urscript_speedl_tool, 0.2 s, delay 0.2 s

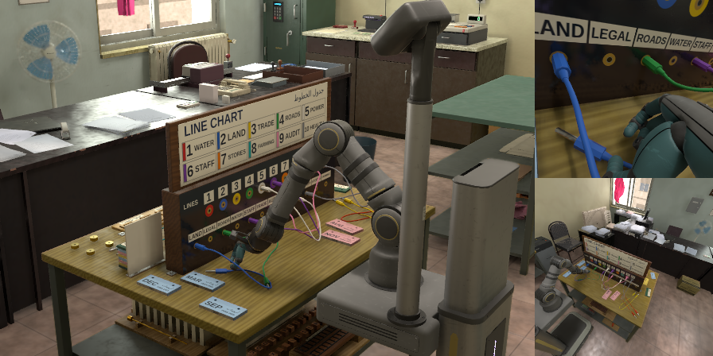R -111 921 1914, -51 86 -3, -7 0 100, 15, tips 14 20 91, 14 59 91, 5 37 62. Base. Camera 942, 0 32 95, 100 1 0

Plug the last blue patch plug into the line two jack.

speedl(in_tool([0.029, -0.001, 0.063, 0.00, 0.00, 0.00]), a=5)
rq_move(207)
set_thumb([0.000, 0.000, 0.000])
set_index([0.000, 0.000, 0.000])
set_middle([0.000, 0.000, 0.000])
set_base([0.000, 0.000, 0.00])
